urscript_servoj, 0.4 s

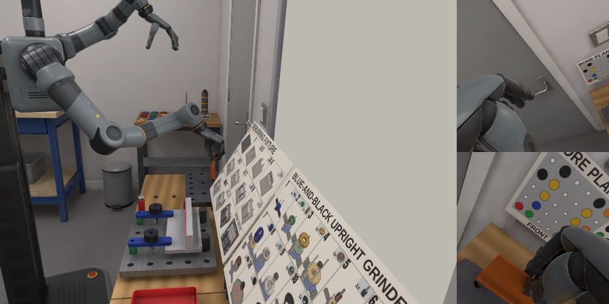R joints 28 24 -31 84 4 -73 55, 667 -203 947, 1 -1 -100, 95 -32 1, 0, tips 16 39 123, 24 53 124, 6 53 124, -13 40 59. L joints 101 57 -54 96 -100 99 -121, 513 33 1384, 0 0 -100, -100 0 0, 96, tips 17 13 122, 29 -106 123, 6 -107 125, -18 -107 121. Torso joints 780. Base. Camera 159 -1385 1412, 41 85 -32, 91 -42 4
servoj([0.4929, 0.4143, -0.5357, 1.4626, 0.0727, -1.2777, 0.9616]) # right
rq_move(255) # right
set_thumb([0.016, 0.039, 0.123]) # right
set_index([0.024, 0.053, 0.124]) # right
set_middle([0.006, 0.053, 0.124]) # right
set_ring([-0.013, 0.040, 0.059]) # right
servoj([1.7573, 0.9953, -0.9373, 1.6835, -1.7514, 1.7236, -2.1057]) # left
rq_move(0) # left
set_thumb([0.017, 0.013, 0.122]) # left
set_index([0.029, -0.106, 0.123]) # left
set_middle([0.006, -0.107, 0.125]) # left
set_ring([-0.018, -0.107, 0.121]) # left
set_torso([0.780])
set_base([0.000, 0.000, 0.0000])

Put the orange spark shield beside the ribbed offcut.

servoj([0.3124, 0.4969, -0.4378, 1.7469, 0.0015, -1.4929, 1.0920]) # right
set_thumb([0.021, 0.068, 0.108]) # right
set_index([0.023, 0.037, 0.117]) # right
set_middle([0.006, 0.038, 0.116]) # right
set_ring([-0.013, 0.041, 0.058]) # right
servoj([1.7573, 0.9980, -0.9358, 1.6873, -1.7502, 1.7246, -2.1042]) # left
set_base([0.000, 0.000, -0.0002])
